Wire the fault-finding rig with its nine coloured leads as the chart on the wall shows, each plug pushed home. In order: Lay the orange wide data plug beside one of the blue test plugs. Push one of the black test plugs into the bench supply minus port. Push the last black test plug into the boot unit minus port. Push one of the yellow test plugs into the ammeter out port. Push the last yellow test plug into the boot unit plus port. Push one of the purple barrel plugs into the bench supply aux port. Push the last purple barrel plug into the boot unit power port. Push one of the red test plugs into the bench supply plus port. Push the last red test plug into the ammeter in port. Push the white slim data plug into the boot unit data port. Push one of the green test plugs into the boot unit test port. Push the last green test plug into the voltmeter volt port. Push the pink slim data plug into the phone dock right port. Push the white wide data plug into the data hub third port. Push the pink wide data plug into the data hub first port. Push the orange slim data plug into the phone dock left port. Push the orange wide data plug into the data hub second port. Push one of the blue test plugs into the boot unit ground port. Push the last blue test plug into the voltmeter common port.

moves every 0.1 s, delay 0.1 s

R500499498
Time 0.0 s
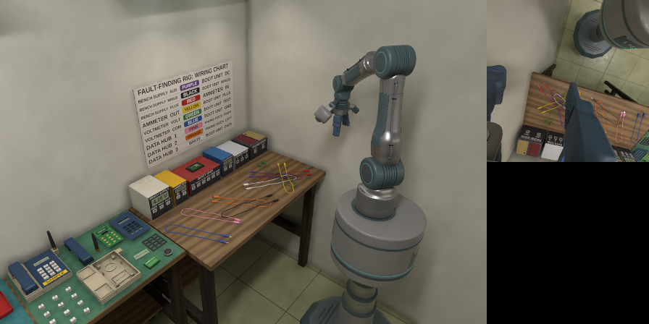C531 R611689622500600500437501423090e627580541

B502502500
B508509500
B515518500
B522526500
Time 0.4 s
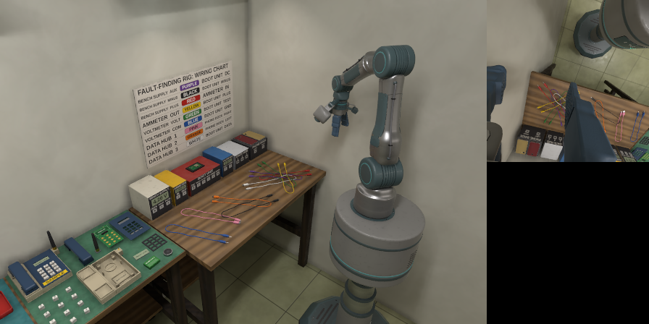C531 R608689622500600500437500423090e625580540

B529534500
B535541500
B539546499
B542549499
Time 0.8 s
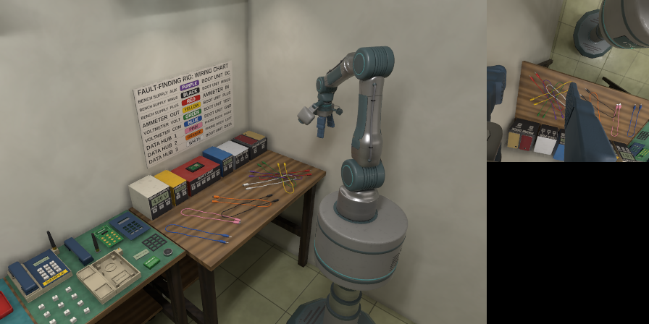C531 R584689618500600500436500423090e601580536

B544551500
B544551500
B542549500
B539546500
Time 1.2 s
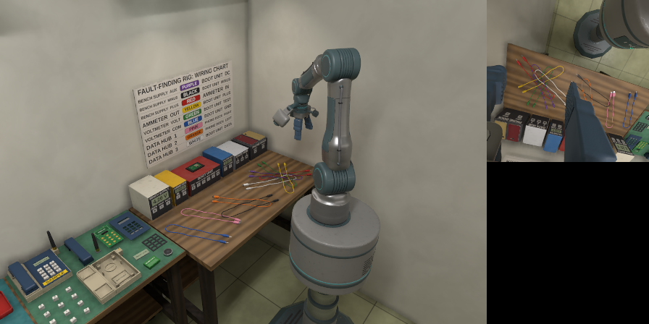C531 R556689613500600500436500423090e573580531

B535542500
B530535499
B524528499
B517520500
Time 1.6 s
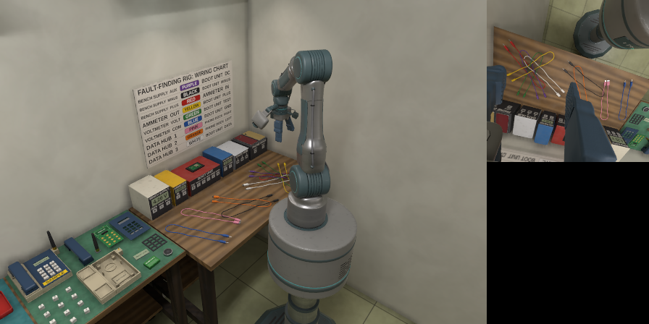C531 R538689609501600501436501423090e557580528

R502499500 B509511500
hold
hold
hold
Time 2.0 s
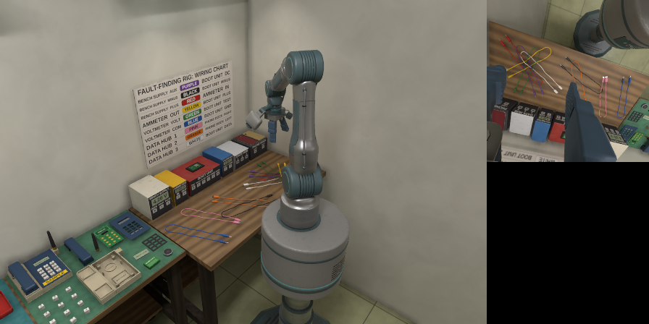C531 R534689609500600500436501423090e550580527

hold
hold
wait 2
R500500498
R500503498e500505501
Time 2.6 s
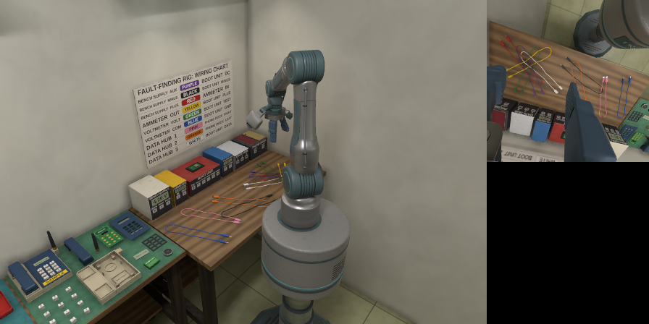C531 R534689609500600500436500423090e550580527

R500508499e500510501
R500514499e500516501
R500518498e500519500
R501522498e500521501
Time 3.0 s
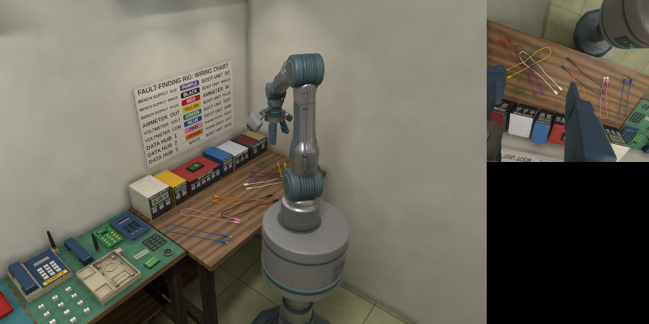C531 R533695609500600500436500423090e550586528

R501525498e499522503
R500523499e499522503
R500520499e500521501
R500519499e500521500
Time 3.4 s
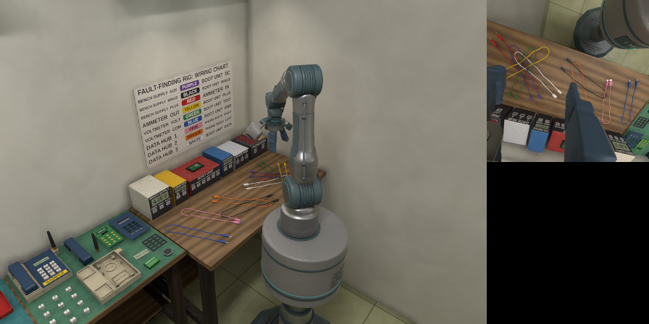C531 R534704609500600500436500423090e550593528

R500520498e500521500
R500520498e500521501
R500519498e500521500
R500520499e500521501
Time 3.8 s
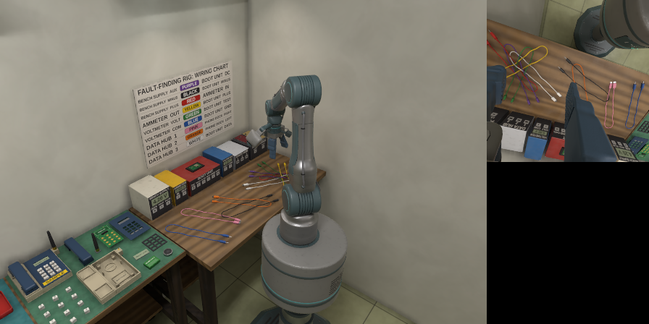C531 R534713609500600500436500423090e550602528

R500519499e500521501
R500520499e500521501
R500519498e500521500
R500519498e500521500
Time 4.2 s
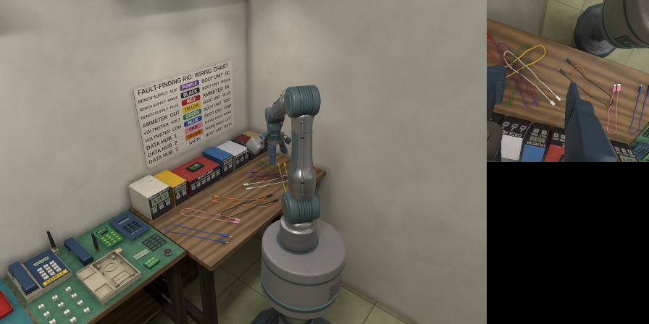C531 R533723609500600500436500423090e550613528

R501519499e500521500
R501520499e500521501
R500519499e500521501
R500519498e500521501
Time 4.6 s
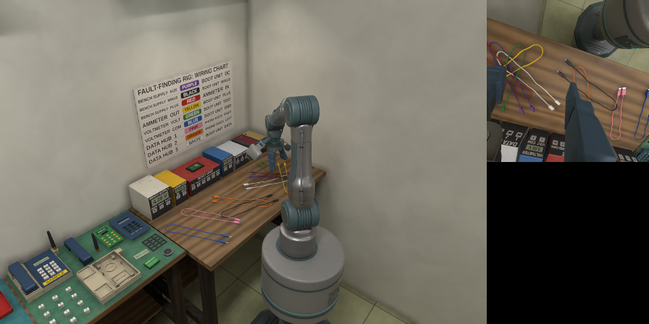C531 R534732609500600500436500423090e550622528

R500520498e500521500
R500520499e500521500
R500519499e500521500
R500518499e500521500
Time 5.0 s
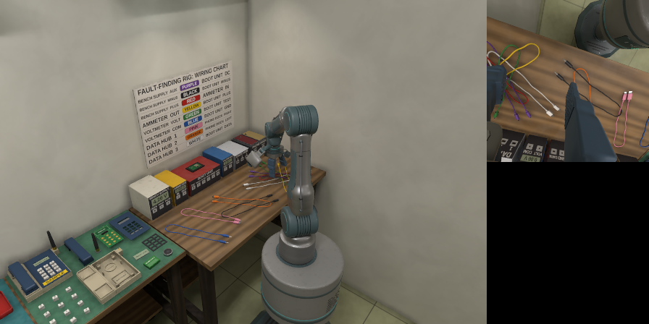C531 R534740609500600500436500423090e550629528

R500515498e500521498
R500511499e500518497
R500505499e500510499
hold
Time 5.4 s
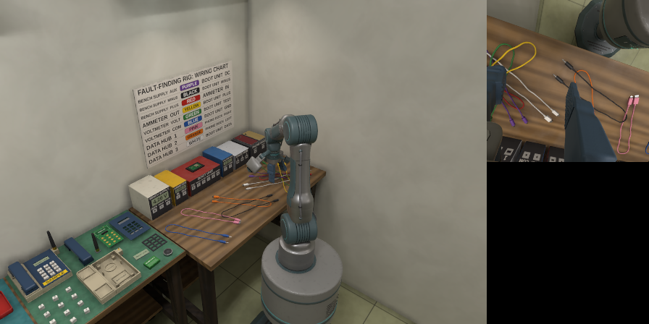C531 R533747609500600500436500423090e550638527

hold
hold
hold
hold
B502497500
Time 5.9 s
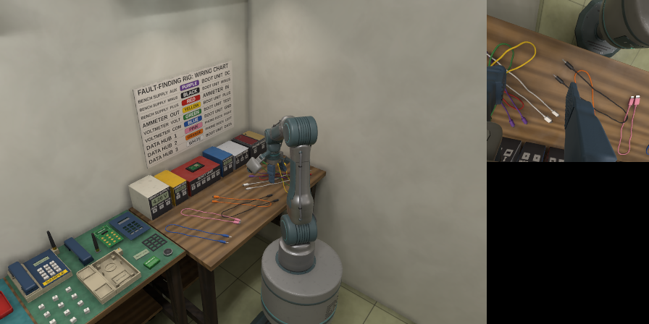C531 R533747609500600500436500423090e550638527

B507486500
B514472500
B518463500
B518463500
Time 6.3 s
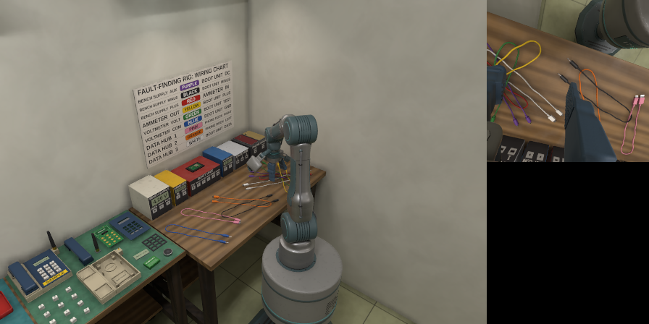C531 R535747615500600501436501423090e551638534

B514471500
B507485500
hold
R500498496
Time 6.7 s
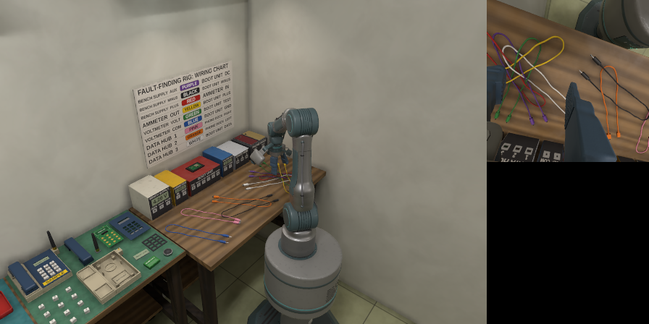C531 R538747629500600500436500423090e554638546

hold
hold
hold
hold
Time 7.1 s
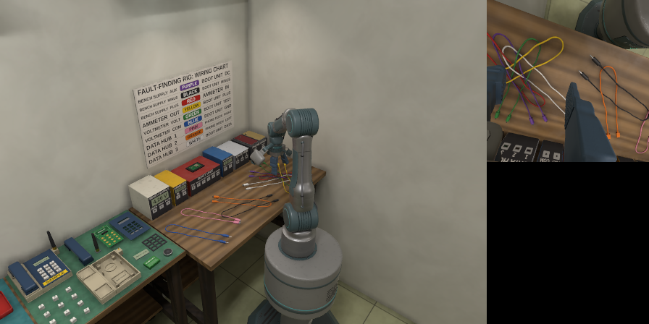C531 R538747628500600500436500423090e554638546

R486495496500500500460
R470492493500499500460
R453497489498495502460
R442505487495491504460
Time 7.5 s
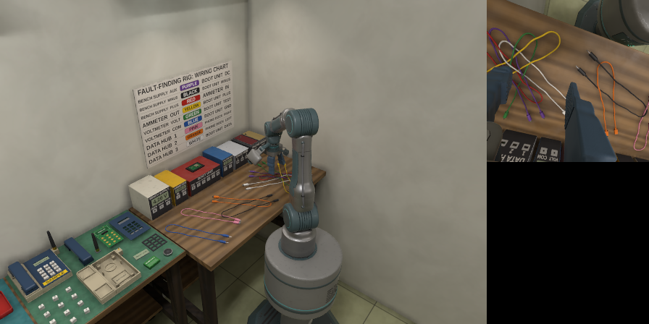C531 R530746626500600500437500422061e553638546

R437511486493487505482
R436512485492485506500
R436513484491483506500
R437514484490483506500
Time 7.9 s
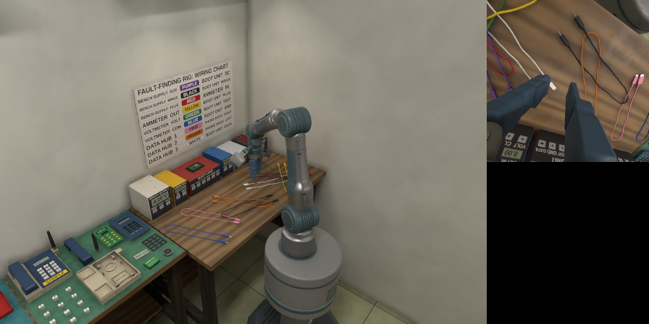C531 R507750622496600491451490413031e546640553

R437515485489483505500
R438516485490484505500
R440520485492487504500
R446523486494490503500
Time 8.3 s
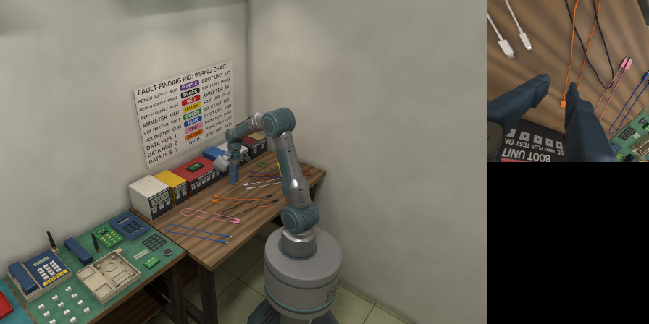C531 R477757615495596474477473406031e528649568

R462526490496494502500
R478525495
R492515498
R498505499
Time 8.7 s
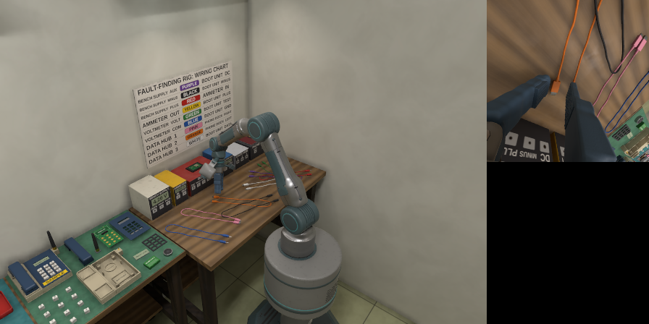C531 R463767612496595469484469406031e519654573

hold
hold
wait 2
R501498499
hold
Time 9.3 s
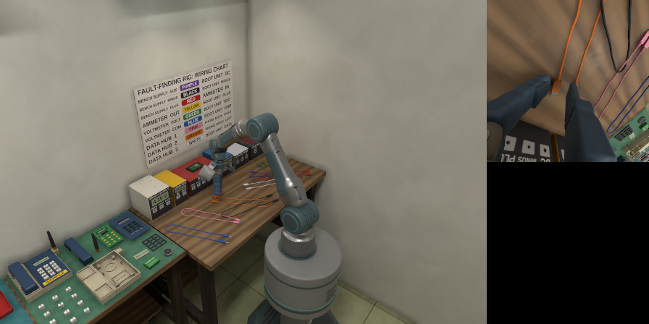C531 R462768612495595469484468406031e519655574

R501498499
hold
hold
R501505501500501500485
R500511502
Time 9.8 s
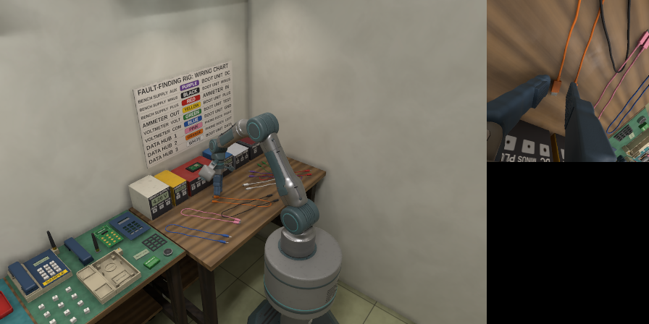C531 R462768612495595469484468406031e519655573

R500514501
R500512500
R501508500
R501504500
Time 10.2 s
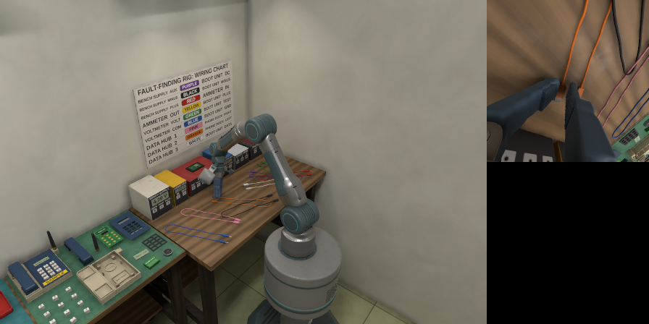C531 R462774612494595469483468407016e517657576

R501502502
R502501504
R502500505
R502500505
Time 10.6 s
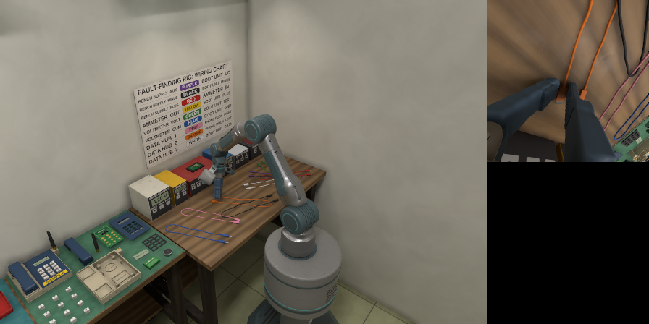C531 R463775614494595469483468407016e517658577

R501500503
R500501501
R500503500
R500505499500500500496
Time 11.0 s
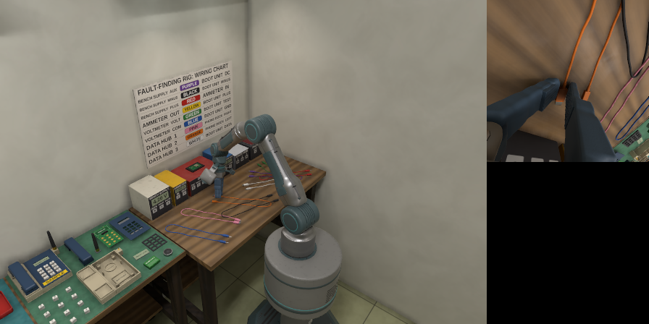C531 R463775615494595469484468407015e517658578

R500506499
hold
R500505498
hold
hold
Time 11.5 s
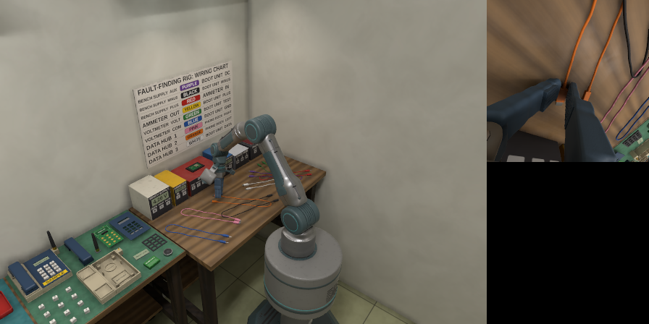C531 R463776615494595469484468407014e516659579

R501496497500500500493
R502486495499501500493
R505473493499501500493
R509463493499501500500
R513455492498502501500
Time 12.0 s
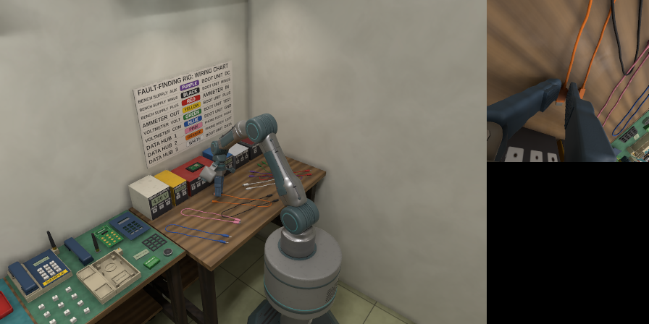C531 R464768614494594468483467407013e521654574

R517450491498504500500
R520446491498505500500
R521445491499505500500
R521445492499505500500
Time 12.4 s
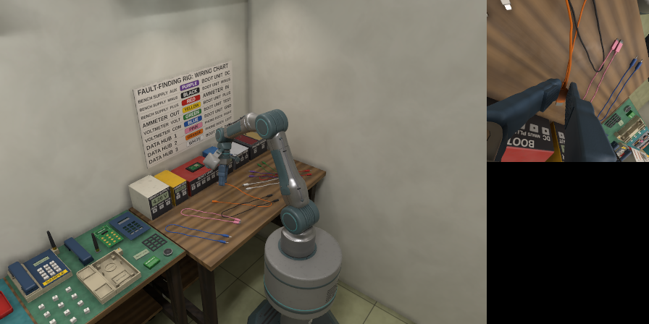C531 R470750611491594466478465409013e529648566

R521445491499505499500
R521444491499506499500
R521444492500507500500
R521444492502507503500
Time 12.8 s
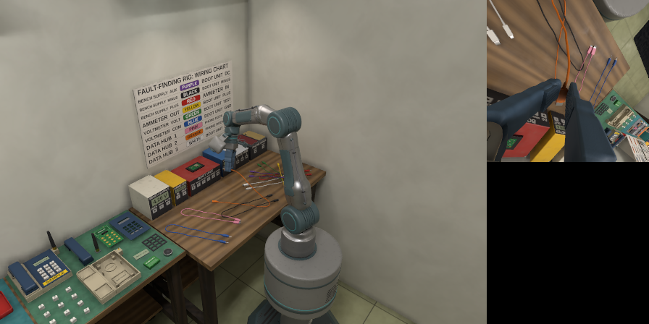C531 R480724607488594467469465412013e543640552

R520445492506507506500
R518444492509507509500
R517443491511508511500
R515443492512508512500
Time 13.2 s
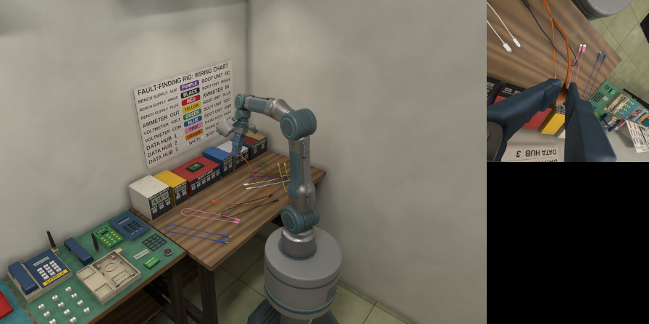C531 R489700604475594478463470412013e555637535

R514443492512508513500
R513443492511508514500
R511442492511508514500
R509441493512508514500
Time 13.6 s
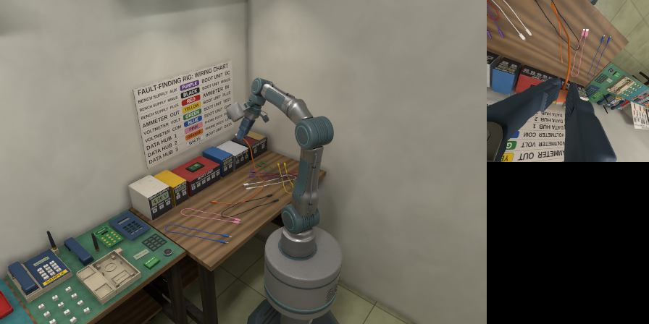C531 R495676600455589498457477413013e564638517

R508440493512507515500
R507439492511507516500
R505438493510507517500
R502438494510506517500
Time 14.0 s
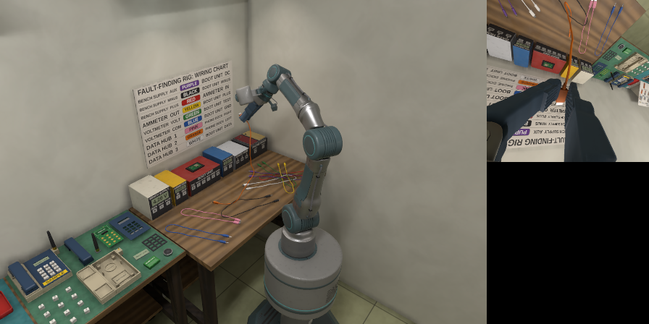C531 R498651597437576518453481414013e566641504

R500439495510506517500
R499439494508505517500
R498441494507504516500
R497453496503503511500
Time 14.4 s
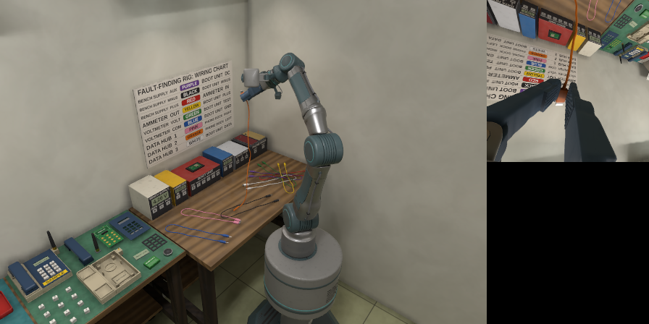C531 R498625595423555532451480415013e564642499

R497468498500502506500
R498484500
hold
R500499500
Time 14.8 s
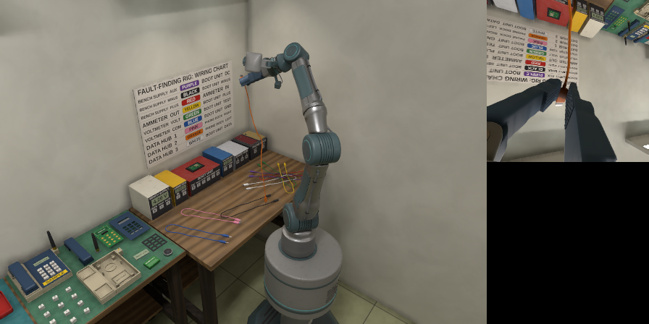C531 R497613594420549535450477416013e564641501

hold
hold
hold
hold
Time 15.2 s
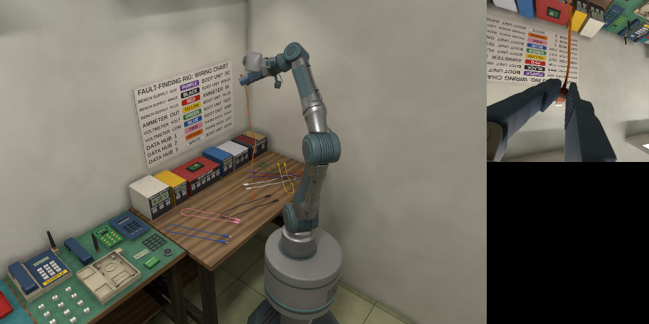C531 R496613594420549535450477416013e564641501

hold
hold
hold
hold
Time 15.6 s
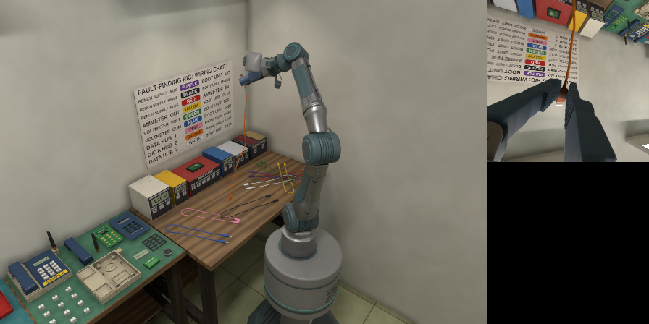C531 R496613594420549535450477416013e564641501

hold
hold
hold
hold
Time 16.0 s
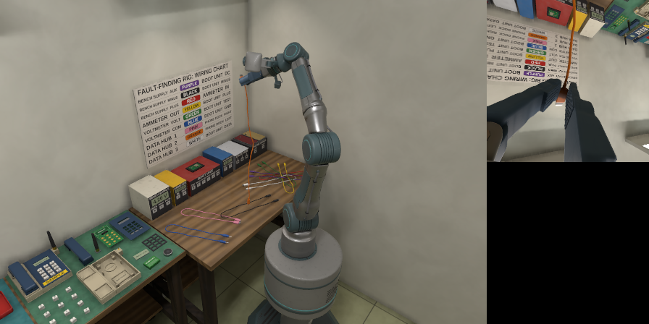C531 R496613594420549535450477416013e564641501

hold
hold
hold
hold
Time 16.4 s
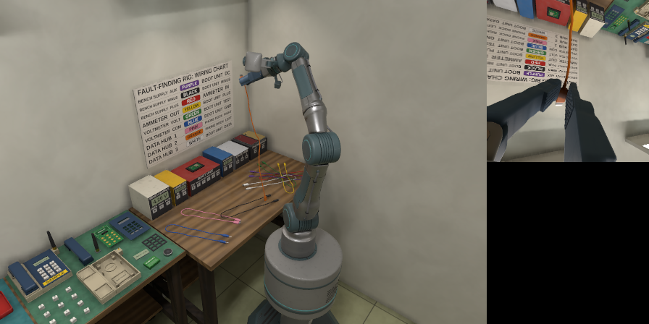C531 R496613594420549535450477416013e564641501

hold
hold
hold
hold
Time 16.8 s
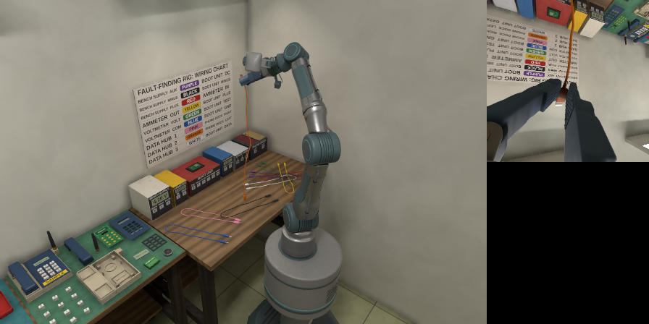C531 R496613594420549535450477416013e564641501

hold
hold
hold
hold
